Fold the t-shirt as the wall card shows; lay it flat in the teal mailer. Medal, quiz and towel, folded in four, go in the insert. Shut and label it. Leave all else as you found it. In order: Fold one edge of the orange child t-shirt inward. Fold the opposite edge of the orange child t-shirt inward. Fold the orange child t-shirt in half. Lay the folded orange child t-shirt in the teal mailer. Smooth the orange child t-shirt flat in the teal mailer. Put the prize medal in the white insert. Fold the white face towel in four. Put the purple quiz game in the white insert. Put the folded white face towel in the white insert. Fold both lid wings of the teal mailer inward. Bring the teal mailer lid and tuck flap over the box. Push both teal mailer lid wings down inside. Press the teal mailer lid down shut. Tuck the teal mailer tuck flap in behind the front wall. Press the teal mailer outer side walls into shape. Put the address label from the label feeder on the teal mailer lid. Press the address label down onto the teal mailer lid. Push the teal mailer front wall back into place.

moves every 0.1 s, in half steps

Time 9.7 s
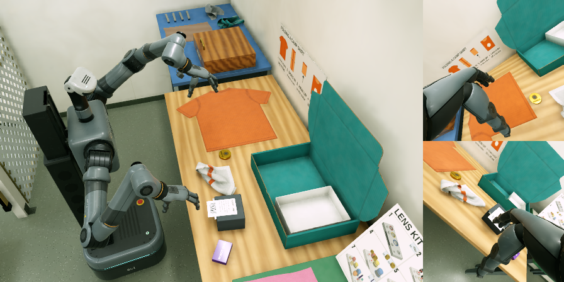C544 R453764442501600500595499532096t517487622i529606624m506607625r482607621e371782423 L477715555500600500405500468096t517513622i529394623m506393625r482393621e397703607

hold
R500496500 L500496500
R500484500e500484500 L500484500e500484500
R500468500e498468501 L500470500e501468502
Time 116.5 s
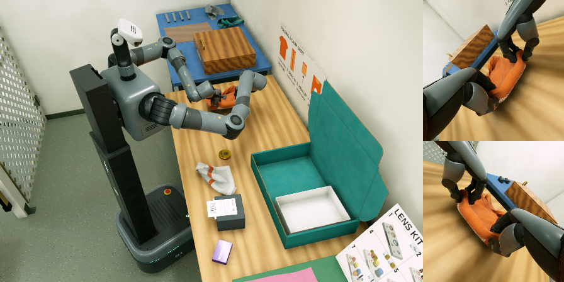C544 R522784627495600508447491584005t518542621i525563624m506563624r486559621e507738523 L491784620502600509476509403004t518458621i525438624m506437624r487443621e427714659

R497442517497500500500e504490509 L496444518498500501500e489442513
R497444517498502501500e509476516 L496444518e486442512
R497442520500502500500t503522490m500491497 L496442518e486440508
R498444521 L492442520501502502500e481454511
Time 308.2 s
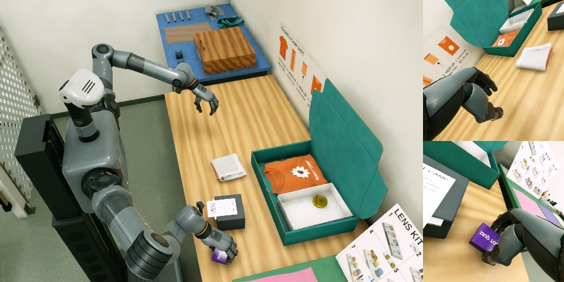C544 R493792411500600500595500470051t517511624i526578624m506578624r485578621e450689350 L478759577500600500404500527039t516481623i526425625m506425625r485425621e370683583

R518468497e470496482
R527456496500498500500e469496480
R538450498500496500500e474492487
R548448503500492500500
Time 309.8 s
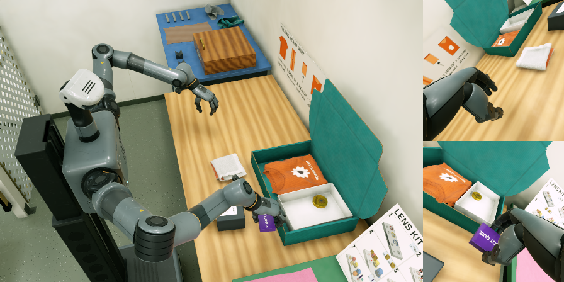C544 R534763425500600500599500510051t517511624i526578624m506578624r485578621e454680356 L478759577500600500404500527039t516481623i526425625m506425625r485425621e370683583

R509496506499496498500
hold
R500500500
hold
B501500500
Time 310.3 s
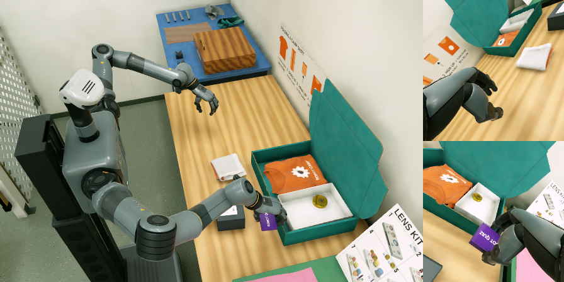C544 R534762425500600500599500512051t517511624i526578624m506578624r485578621e455680357 L478759577500600500404500527039t516481623i526425625m506425625r485425621e370683583

B509500500
B523500500
B537500499
B548500499
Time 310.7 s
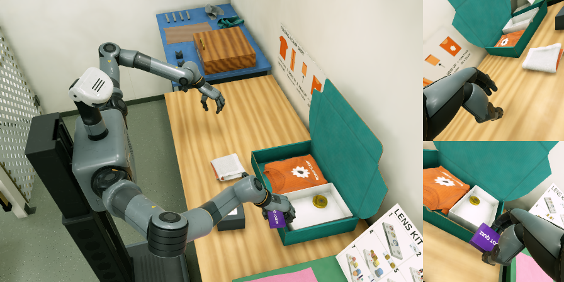C544 R542761427501600500599499511051t517511624i526578624m506578624r485578621e464680359 L486758578500600500404500527039t516481623i526425625m506425625r485425621e379683585

B554500499
B554500499
B547500499
B536500499
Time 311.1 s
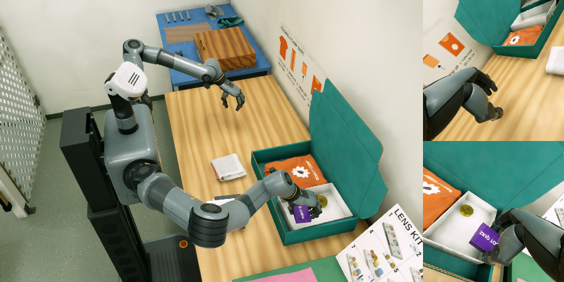C544 R568763433500600500599500511051t517511624i526578624m506578624r485578621e485680364 L512759584499600500404499527039t516481623i526425625m506425625r485425621e401683591

B522500500
hold
hold
hold
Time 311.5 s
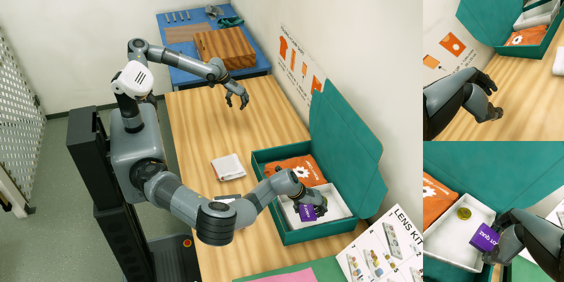C544 R570762433500600500599500511051t517511624i526578624m506578624r485578621e491680365 L515758585500600500404500527039t516481623i526425625m506425625r485425621e407683592

hold
hold
hold
hold
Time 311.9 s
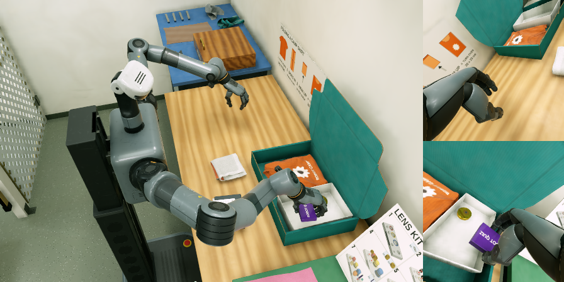C544 R571763433500600500599500511051t517511624i526578624m506578624r485578621e491680365 L515759585499600500404499527039t516481623i526425625m506425625r485425621e407683592

hold
hold
Rt501510499i500495500m500497499r500499500
R504500502
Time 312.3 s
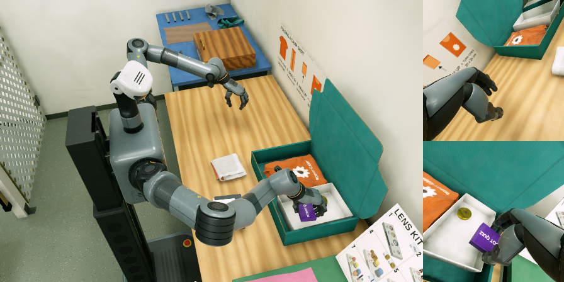C544 R571762433500600500599500511051t517511624i526579625m506578624r485578621e491680365 L515759585500600500404500527039t516481623i526425625m506425625r485425621e407683592

R515500507500498500500
R526502513497494500500
R542506522494490499500
R554510528494488499500
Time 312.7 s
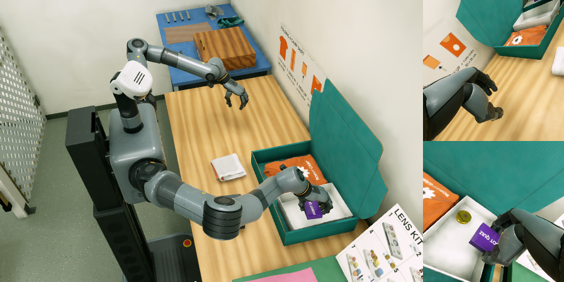C544 R578763437501600498599500517051t517511623i526579625m506578624r485578621e495681370 L514758585500600500404500527039t516481623i526425625m506425625r485425621e407683592

R562516529496490501500
R564522528497492500500e544510555
R562528525496494498500
R555532520496498498500
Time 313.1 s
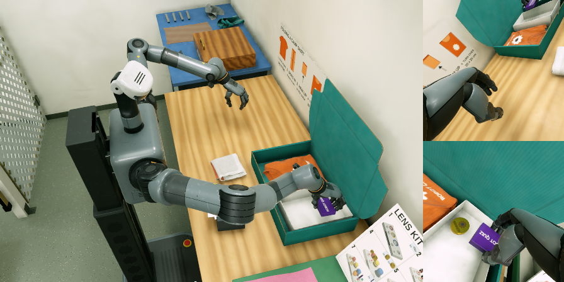C544 R590768442500600495598501522051t517511623i526579625m506578624r485578621e505683381 L515759585500600500404500527039t516481623i526425625m506425625r485425621e407683592

R546538514498500497500
R536538509
R523528505499500498500
R514516502
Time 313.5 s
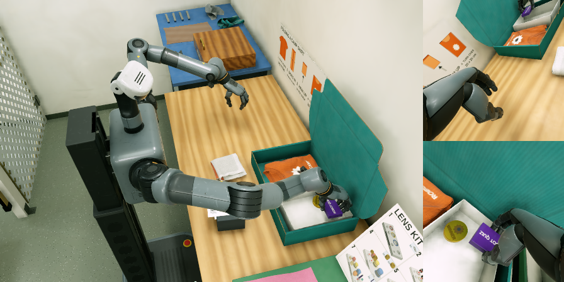C544 R598776445501600493598501522051t517511623i526579625m506578624r485578621e510689389 L515759585500600500404500527039t516481623i526425625m506425625r485425621e407683592

R504508499
hold
R500498500
R500498500
hold
R498502501
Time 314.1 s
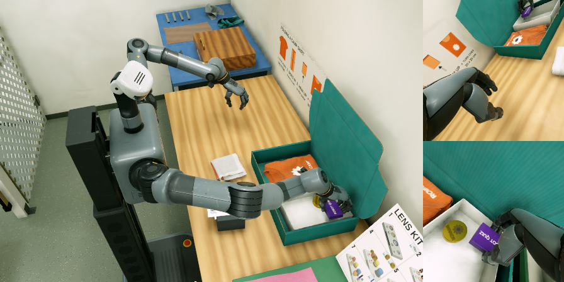C544 R599777445501600493598500522051t517511623i526579625m506578624r485578621e511690390 L515759585500600500404500527039t516481623i526425625m506425625r485425621e407683592

R498506501
R497510502
R497510502
R497510502
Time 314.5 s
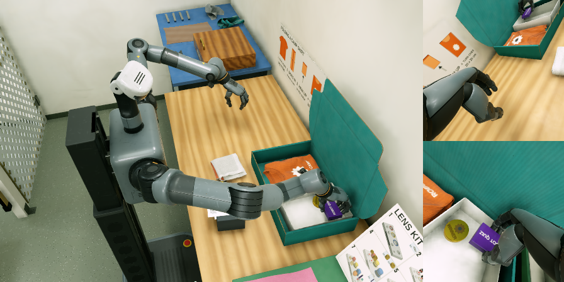C544 R598779445501600493598500522051t517511623i526579625m506578624r485578621e511691390 L515759585500600500404500527039t516481623i526425625m506425625r485425621e407683592

R496510501
R497510500
R498510501
R498510501
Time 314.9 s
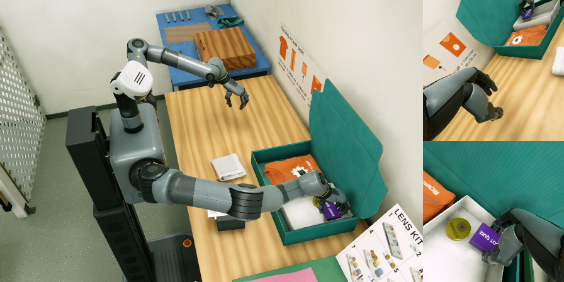C544 R598781445501600493598500522051t517511623i526579625m506578624r485578621e511693390 L515759585500600500404500527039t516481623i526425625m506425625r485425621e407683592

R498512501
R500512500
R500510500
R500510500e502498506
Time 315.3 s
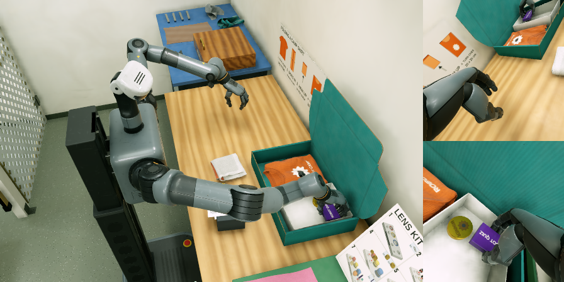C544 R598784446501600493598500522051t517511623i526579625m506578624r485578621e511694390 L515759585500600500404500527039t516481623i526425625m506425625r485425621e407683592

R500510500e502500506
R500510500502500499500
R499512498
R499510498
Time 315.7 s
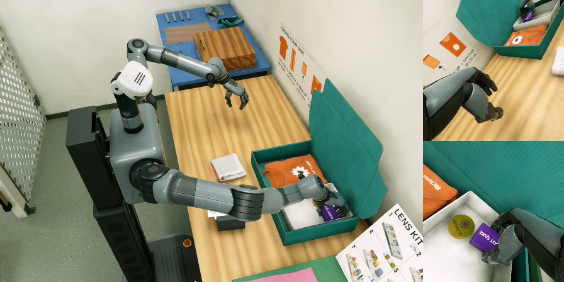C544 R598786446502600494598500522051t517511623i526579625m506578624r485578621e512695391 L515759585500600500404500527039t516481623i526425625m506425625r485425621e407683592

R500510500
R500510500501500502500
R500510500
R500510500
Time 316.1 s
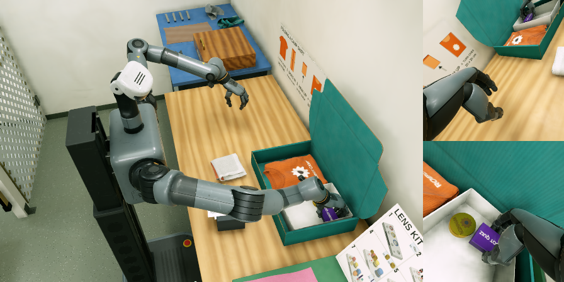C544 R598789446501600495598500522051t517511623i526579625m506578624r485578621e512697391 L515759585500600500404500527039t516481623i526425625m506425625r485425621e407683592

R500510500
R500510500
R500510500
R499510498
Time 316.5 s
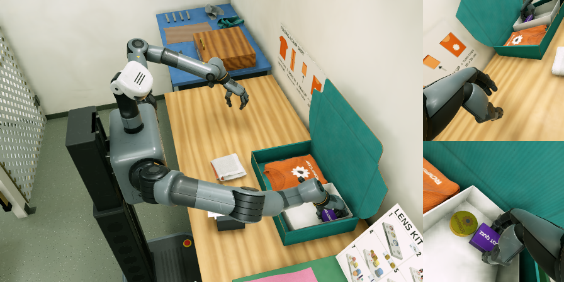C544 R598791446501600495598500522051t517511623i526579625m506578624r485578621e512699392 L515759585500600500404500527039t516481623i526425625m506425625r485425621e407683592

R499508498
R499506498
R500504500t499510499
R500500500
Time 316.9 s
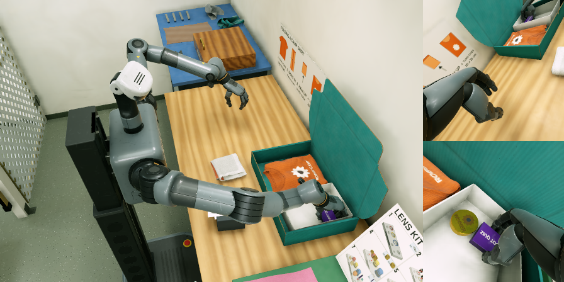C544 R598792446501600495598500522051t517511623i526579625m506578624r485578621e512699392 L514758585500600500404500527039t516481623i526425625m506425625r485425621e407683592

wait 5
Rt501509500r500499500
Rt500504500i500498500m500499500r500499500
Rt500499500i500501500m500501500r500501500
hold
Rt500499500i500502500m500502500r500502500
Rt500498500i500502500m500502500r500502500
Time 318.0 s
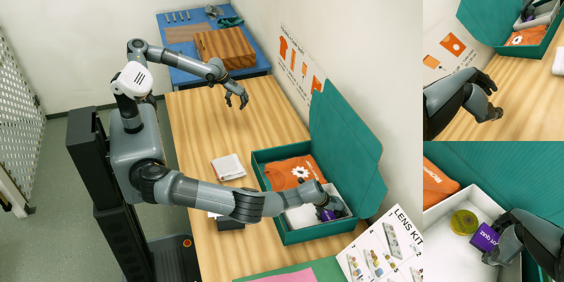C544 R598792446501600495598500522056t516509623i527581625m506581624r484580621e512699392 L515759585500600500404500527039t516481623i526425625m506425625r485425621e407683592

Rt500499500i500501500m500501500
Rt500497500i500504500m500504500r500504500
Rt500499500r500505500
hold
Rt500501500
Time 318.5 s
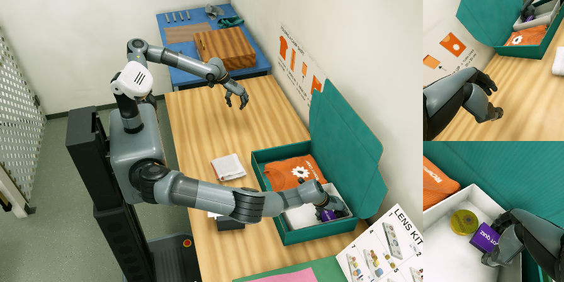C544 R598792446501600495598500522061t516507623i527584625m506584624r484585621e512699392 L515759585500600500404500527039t516481623i526425625m506425625r485425621e407683592

hold
hold
R500494500
R498486501
R497478500
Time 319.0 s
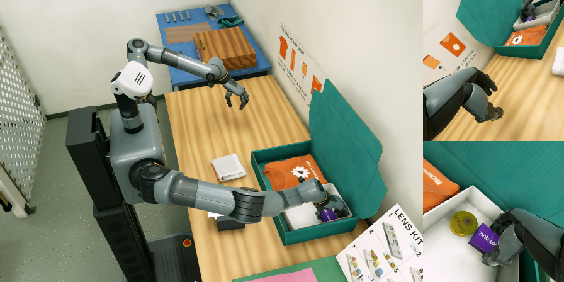C544 R598790446501600495598500522060t516508623i527585625m506584624r484585621e512699391 L515759585500600500404500527039t516481623i526425625m506425625r485425621e407683592

R497472500
R497466500
R499460498
R498472501
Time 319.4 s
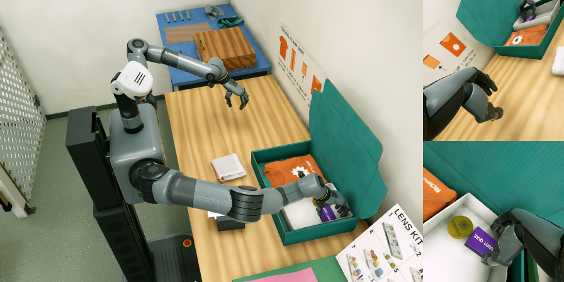C544 R597783445501600495598500522060t516508623i527585625m506584624r484585621e511694389 L515759585500600500404500527039t516481623i526425625m506425625r485425621e407683592

hold
R500500500
hold
hold
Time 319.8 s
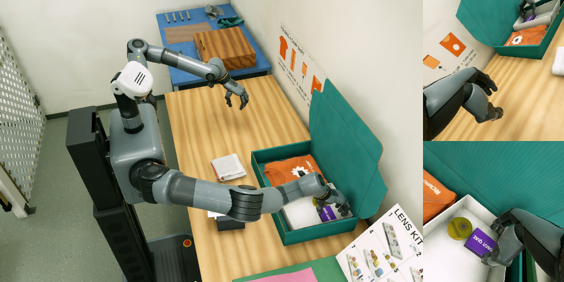C544 R597782446501600495598500522060t516508623i527585625m506584624r484585621e511694389 L515759585500600500404500527039t516481623i526425625m506425625r485425621e407683592

R496490501
R491478501502500499500t500501500r500499500
R483462504502498499500
R475448510503494500500t500502500i500499500m500499500e484462482
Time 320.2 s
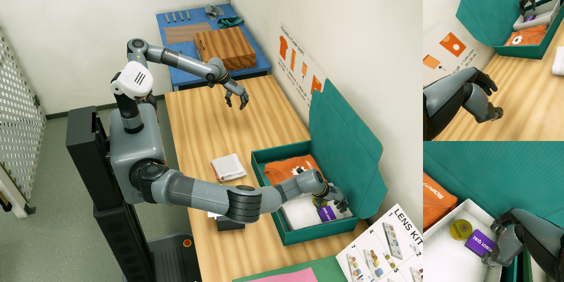C544 R595776446502600496597499523060t516509623i527585625m506584624r484584621e509691387 L515759585500600500404500527039t516481623i526425625m506425625r485425621e407683592

R466446511503490500500t501504500
R457454516503488500500t500501500
R447464523502482503500i500499500r500499500
R441472527502476503500t500500501
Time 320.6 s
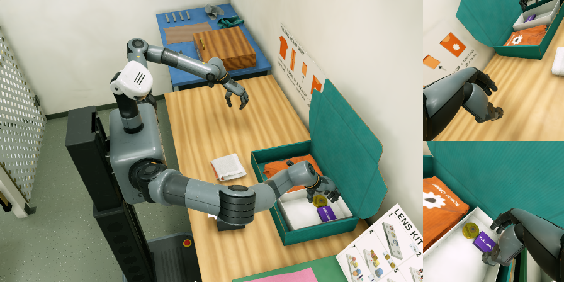C544 R585767450501600498594500534057t517510624i527583625m506584624r484584621e505684381 L514759585500600500404500527039t516481623i526425625m506425625r485425621e407683592

R434476532501472502500t500501500i500499500r500499500
R431480534501468502500t500501500r500499500
R428482536504464502500t500502500i500499500e481480484
R427486539504464502500t500500499
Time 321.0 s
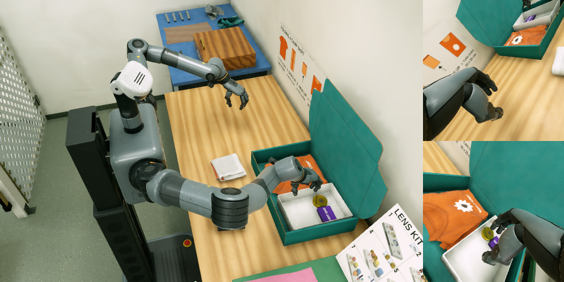C544 R569762458501600500582499557055t517512624i527583625m506584624r484583621e500680376 L514759585500600500404500527039t516481623i526425625m506425625r485425621e407683592

R428490541501464502500t500502500i500499500r500499500
R430494543500464503500t500500499
R434498545500466503500t500500501m500498500
R435500546501468502500t500499500i500499500m500499500r500499500
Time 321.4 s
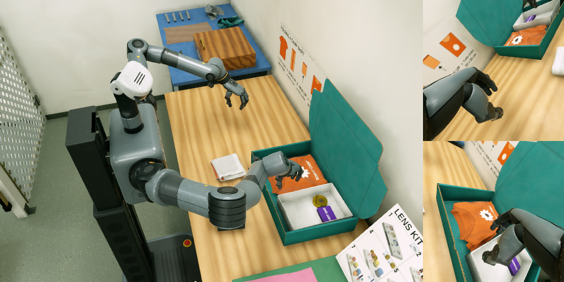C544 R554761467501600500565500576054t517512624i527582625m506583624r484582621e499678375 L515759585500600500404500527039t516481623i526425625m506425625r485425621e407683592

R435500551501468502500m500498500e507488517
R434502552498468501500t500501500e511484526
R433504555497468502500
R436504558497468502500
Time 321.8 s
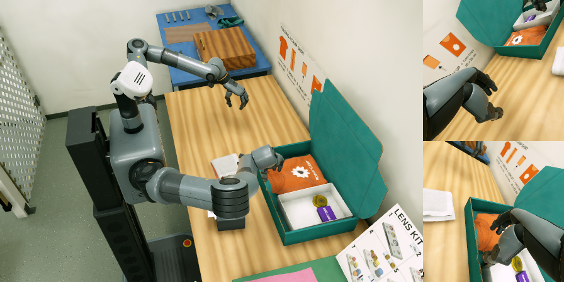C544 R539762479500600498544502590053t517512624i527581625m506581624r484582621e501675380 L514759585500600500404500527039t516481623i526425625m506425625r485425621e407683592

R437504560497468502500
R435506561496468501500i500499500r500499500
R436508562496468501500
R439508563495468503500e522488565
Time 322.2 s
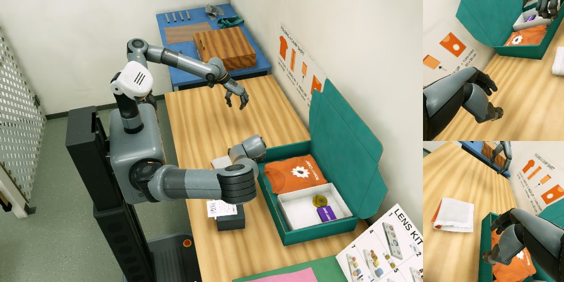C544 R525764492500600494521506598052t517513624i527581625m506581624r484581621e506673390 L514758585500600500404500527039t516481623i526425625m506425625r485425621e407683592

R442510560495470503500e520488569
R444510562496472501500t500501500i500499500r500499500e518494571
R448510561496472501500t500503500i500498500
R451512559496474501500t500501500i500499500
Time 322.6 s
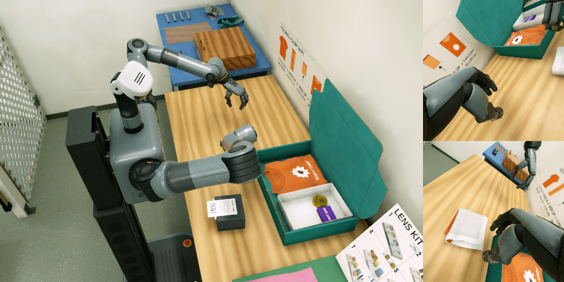C544 R513766505501600490499510599050t517514624i526579625m506581624r484580621e510672406 L514759585500600500404500527039t516481623i526425625m506425625r485425621e407683592

R454520560496476501500m500499501
R456530558494476499500
R459540556494476499500m500498500e508526577
R462550557494478499500
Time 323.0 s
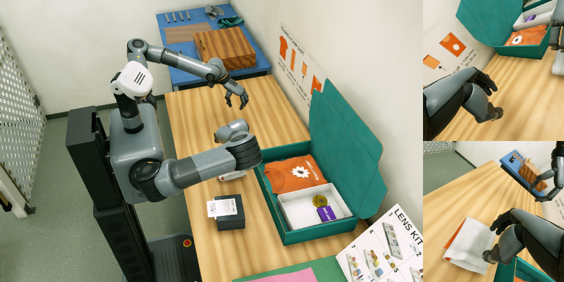C544 R503774518503599486481515597049t517514624i526579625m506580625r484580621e512676422 L515759585500600500404500527039t516481623i526425625m506425625r485425621e407683592

R467552553493480497500
R471548545493484497500t500501500r500499500
R479536532497488500500
R486522522499492498500
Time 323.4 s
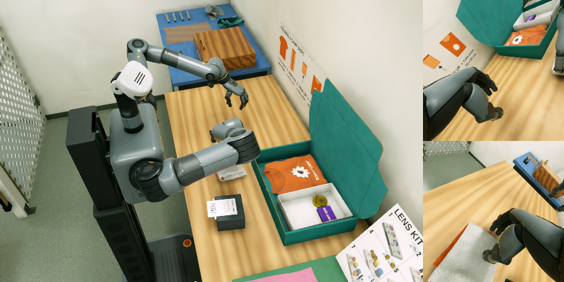C544 R498782526505598482471519594049t517514624i526579625m506579624r485579621e512685436 L514759585500600500404500527039t516481623i526425625m506425625r485425621e407683592

R493512510
hold
R500500500
hold
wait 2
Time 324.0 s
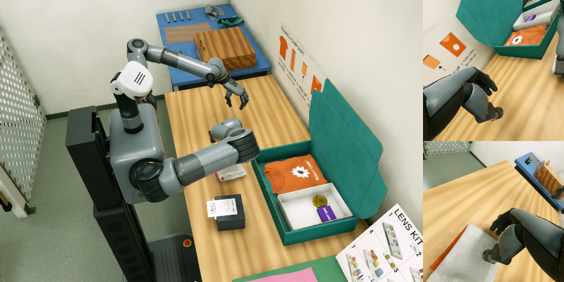C544 R497784528506598482470519593048t517515624i526579625m506579624r485579621e512686438 L515759585500600500404500527039t516481623i526425625m506425625r485425621e407683592

R499512498501498502500
R497524495e501510504
R495530493501500502500e500512507
R497528495503500500500e501510504
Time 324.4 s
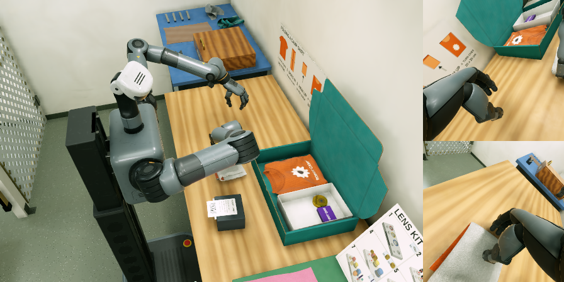C544 R496788527506598483469518593048t517515624i526579625m506579624r485579621e512688439 L515759585500600500404500527039t516481623i526425625m506425625r485425621e407683592

R498518497
hold
R500500500
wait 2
R500502500
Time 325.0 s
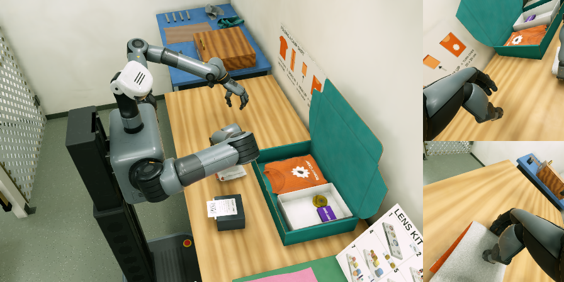C544 R496790527506598484469517593048t517515624i526579625m506579624r485579621e512689439 L515759585500600500404500527039t516481623i526425625m506425625r485425621e407683592

R499504498
R499506498
R502506499
R502506499
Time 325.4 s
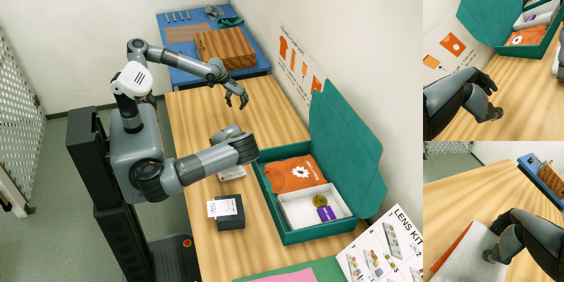C544 R496792527506598484469517593048t517515624i526579625m506579624r485579621e512690439 L514759585500600500404500527039t516481623i526425625m506425625r485425621e407683592

R499506498
R499504498
R500504497
R502506499
